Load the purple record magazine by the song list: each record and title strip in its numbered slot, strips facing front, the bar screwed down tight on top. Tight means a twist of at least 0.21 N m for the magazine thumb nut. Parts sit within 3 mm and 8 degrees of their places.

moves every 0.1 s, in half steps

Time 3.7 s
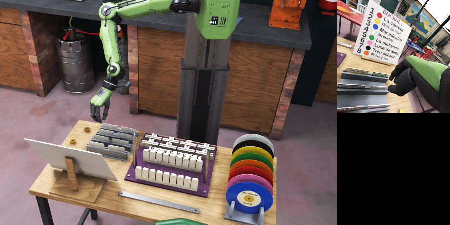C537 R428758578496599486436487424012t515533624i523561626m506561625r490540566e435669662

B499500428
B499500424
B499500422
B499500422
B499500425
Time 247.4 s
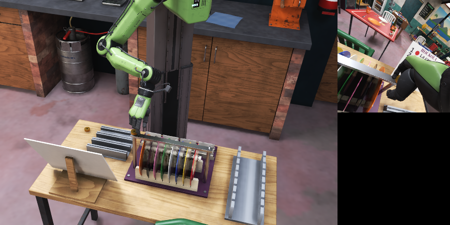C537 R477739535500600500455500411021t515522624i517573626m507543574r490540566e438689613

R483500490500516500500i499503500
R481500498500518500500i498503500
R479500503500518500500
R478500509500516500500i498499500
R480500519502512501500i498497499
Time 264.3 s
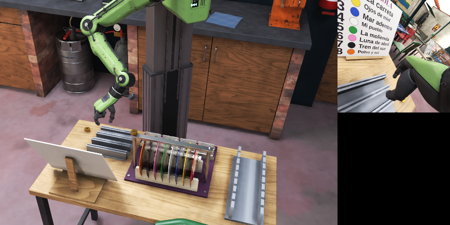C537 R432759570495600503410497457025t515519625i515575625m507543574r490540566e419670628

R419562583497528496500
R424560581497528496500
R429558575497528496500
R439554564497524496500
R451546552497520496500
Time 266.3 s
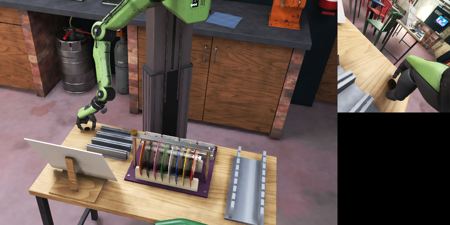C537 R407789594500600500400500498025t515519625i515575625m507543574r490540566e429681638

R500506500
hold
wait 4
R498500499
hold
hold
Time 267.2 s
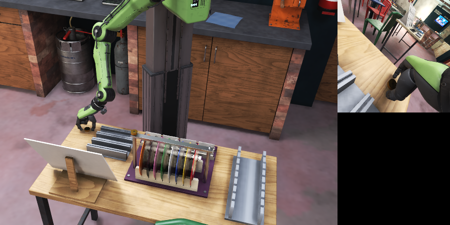C537 R407790594500600500400500498025t515519625i515575625m507543574r490540566e430682637

Rt500503500i500499501
Rt500506500i500496501
Ri500495500
Rt500506500i500493500
Rt500505500i500493500
Rt500505500i500494500
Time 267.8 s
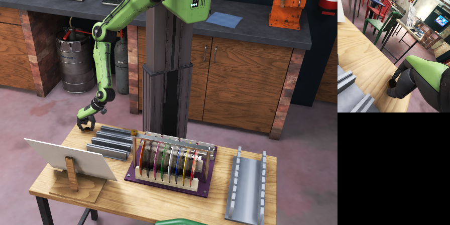C537 R407790594500600500400500498014t515526625i515568626m507543574r490540566e430682637

Rt500506500i501493500
Rt499501499i500497499
Rt500505498i501493498m500500499r500500499
Rt500510497i501489497m500500497r500500497
R500498500t502513496i502488496
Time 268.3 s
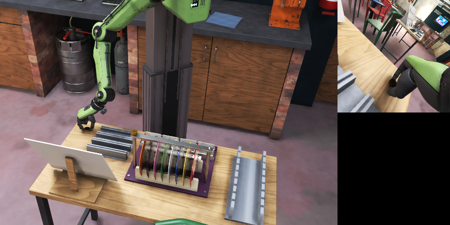C537 R407790594500600500400500498011t515528624i515564625m507543573r490540565e430682637

R500484500500496500500m500500497r500500497
R502466501500490500500m500500497r500500497
R519454491501482498500t501512497m500500497
R540448477502476496500m500500497r500500497
R563444461503470495500
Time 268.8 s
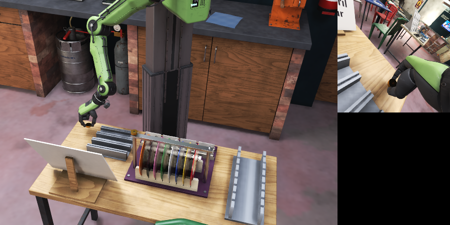C537 R411781592501600501401501486010t516528624i516564625m507543569r490541560e423674639

R578442451505464494500i501488497m500500497r500501497
R593440444505460494500
R599440440503460493500m500500497r500501498
R601442441503460495500
R603444440504460497500m500501498r500501498
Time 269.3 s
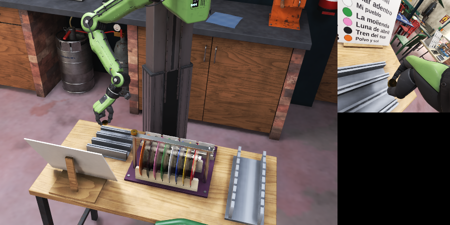C537 R435765577505600506413507452010t516528624i515564625m507543565r490542557e419670634

R606446439502460496500
R606448439502460496500
R606450439502460496500
R607452437502460496500
R607454437501460498500
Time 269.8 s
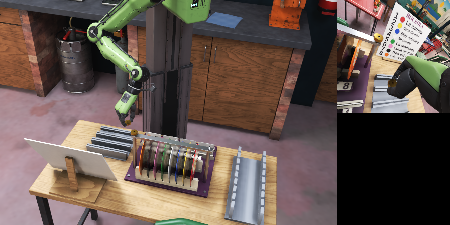C537 R461752562504599509434510426011t516528624i515564625m507544564r490543556e428681628

R607456437501460498500
R609456436501458498500
R609458436499458497500
R610460435499458497500
R610462435499458497500
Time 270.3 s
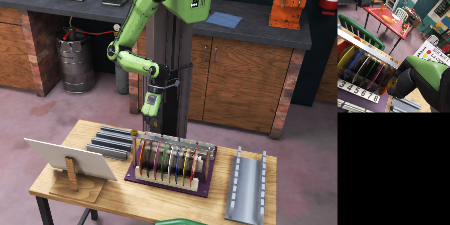C537 R493739543502599511471511405011t516528624i515564625m507544564r490543556e451698618

R609462436497458496500
R609464436495456497500
R611466437493456497500
R611468437493458497500
R608474440492460498500
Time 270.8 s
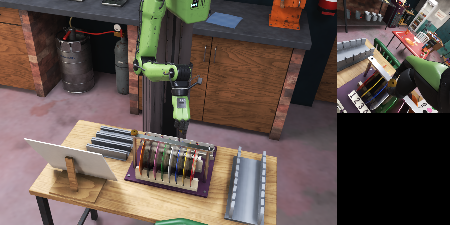C537 R523729526500600508510508401011t516528624i515564625m507544564r490543556e481704604

R603480445490462498500
R591490452490468498500
R575498462492474498500
R550510477494482499500
R525520490496490500500
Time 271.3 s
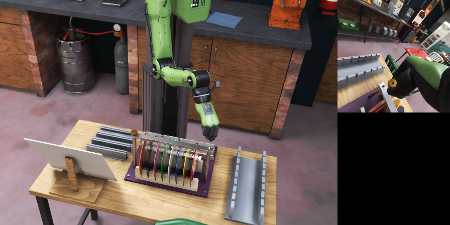C537 R545727514500600501537501407011t516528624i515564625m507544564r490543556e499701595

R508520497
hold
hold
hold
R502506501
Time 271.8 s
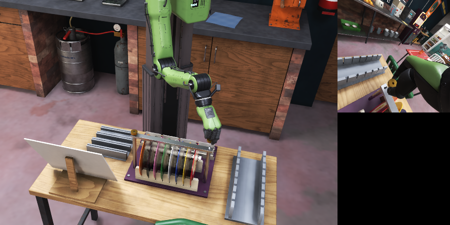C537 R546730513500600500539500408011t516528624i515564625m507544564r490543556e500702596

R502512501500500500500
R499516502
R499516502
R500516500
R502516501
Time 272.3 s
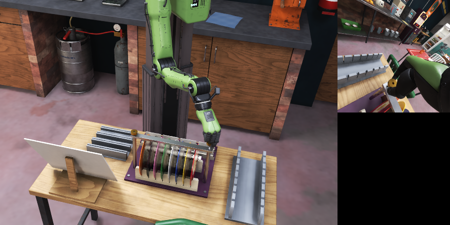C537 R546734513500600500539500408011t516528624i515564625m507544564r490543556e499702597

R502516501
R500516500
R500516500
R500514500
hold
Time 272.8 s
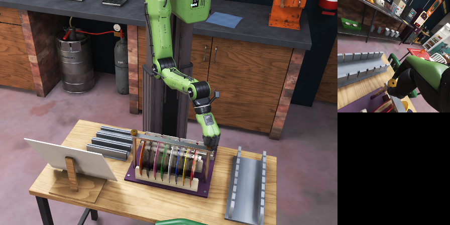C537 R546738513500600500539500408011t516528624i515564625m507544564r490543556e499702597

hold
hold
R496500509t500506499i501494499
R490500513t500499500i500499500
R480500515500504500500t500497500i500500499
R474502514502506501500t500495500i500500499
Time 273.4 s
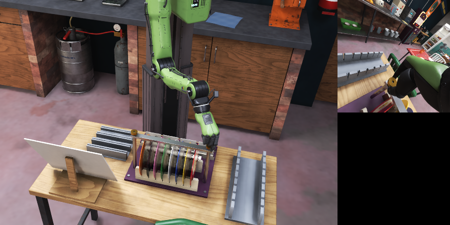C537 R545738514500600499538499408014t516529624i514571627m507544564r490543556e497703599

R474502514502506501500t500495500i501499499
R477502516t500494500i501499499m500499503r500499503
R484502521m500500506r500499505
R493500525i501497499m499499507r500498508
R503500526500496500500i502496499m499500506
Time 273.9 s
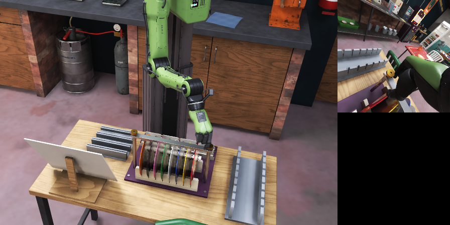C537 R540738518500600500535500407022t515522624i514575626m507544568r490541559e493704603

R513500524500492500500i502496499m499500505r500499505
R520500518500492500500m500500502
R532500513500490500500i502496500m500500502r500500502
R539500503500490500500
R537502493502492501500i501505502
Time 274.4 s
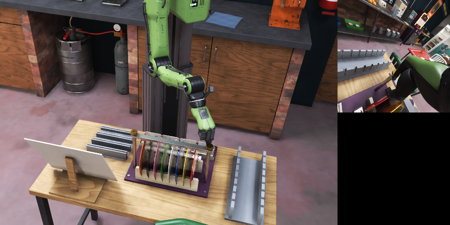C537 R542738522500600499541499409018t515521624i516565624m506543573r490540566e496705606

R524504482i500508502
R511504476i500510502
R500502476500502500500i499511502
R493502477500506500500i498511501
R482502478500508500500i498509501
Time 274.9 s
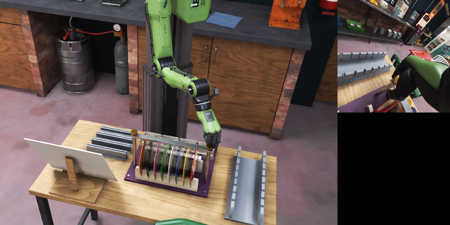C537 R547738518500600500542500409022t515521624i517574626m506543574r490540566e499704601

R475502482500508500500
R472500489500508500500i498500500
R474498499500508500500i498497500
R481498509i499495499
R487500514i500495499
